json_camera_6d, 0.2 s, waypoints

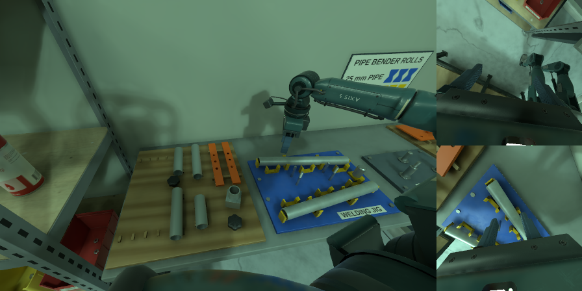R 230 -4 588, 0 76 65, 32 -61 72, 48. L -454 305 127, 0 77 64, 88 -30 37, 110. Base. Head -24 40. Camera 491, 0 -77 -64
{"right": {"position": [0.230, -0.004, 0.588], "rotation": [-0.948, -0.205, 0.246, 0.320, -0.612, 0.723], "gripper": 0.048}, "left": {"position": [-0.454, 0.305, 0.127], "rotation": [-0.479, -0.565, 0.672, 0.878, -0.304, 0.370], "gripper": 0.110}, "base": [0.000, 0.000, 0.000], "head": [-0.417, 0.698]}

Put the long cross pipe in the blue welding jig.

{"right": {"position": [0.189, -0.004, 0.588], "rotation": [-0.877, -0.308, 0.369, 0.480, -0.566, 0.670], "gripper": 0.048}, "left": {"position": [-0.454, 0.305, 0.127], "rotation": [-0.479, -0.565, 0.672, 0.878, -0.304, 0.369], "gripper": 0.110}, "base": [0.000, 0.000, 0.000], "head": [-0.416, 0.698]}
